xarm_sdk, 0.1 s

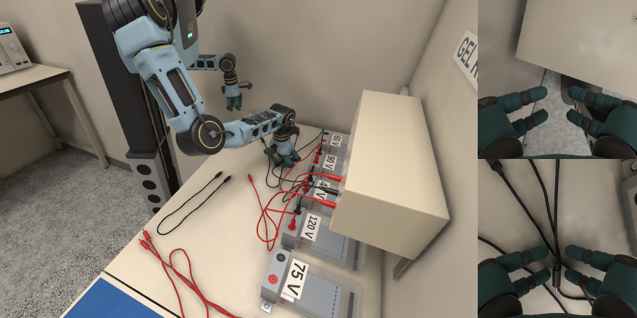R 421 -68 -1, 11 12 -99, 73 -68 0, 18, tips 19 -17 109, 19 17 109, -19 17 109, -19 -17 109. L 225 247 56, 14 -1 -99, -6 -100 0, 24, tips 19 20 109, 19 -20 109, -19 -20 109, -19 20 109. Base. Camera 312 -768 580, -6 78 -63, 100 7 -2
right.set_servo_cartesian([420.8, -67.5, -0.5, -179.9, -9.6, 47.0])
right.set_gripper_position(140)
right.move_thumb(18.6, -17.5, 108.8)
right.move_index(18.6, 17.1, 109.0)
right.move_middle(-18.6, 17.4, 108.9)
right.move_ring(-18.6, -17.0, 108.8)
left.set_servo_cartesian([224.6, 246.7, 56.4, 179.7, -7.9, -3.4])
left.set_gripper_position(180)
left.move_thumb(18.6, 20.0, 108.9)
left.move_index(18.6, -19.8, 108.8)
left.move_middle(-18.6, -20.4, 109.0)
left.move_ring(-18.6, 20.5, 109.2)
base.move(0.0, 0.0, 0.0)

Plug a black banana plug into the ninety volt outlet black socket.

right.set_servo_cartesian([420.8, -67.5, -0.6, -179.9, -9.7, 47.0])
right.set_gripper_position(66)
right.move_thumb(18.6, -12.5, 108.8)
right.move_index(18.6, 12.1, 108.9)
right.move_middle(-18.6, 12.4, 108.9)
right.move_ring(-18.6, -12.0, 108.8)
left.set_servo_cartesian([224.7, 246.7, 56.3, 179.8, -7.9, -3.4])
left.set_gripper_position(181)
left.move_thumb(18.5, 19.9, 108.8)
left.move_index(18.6, -19.7, 108.9)
left.move_middle(-18.6, -21.1, 109.3)
left.move_ring(-18.6, 20.9, 108.9)
base.move(0.2, 0.0, 0.0)
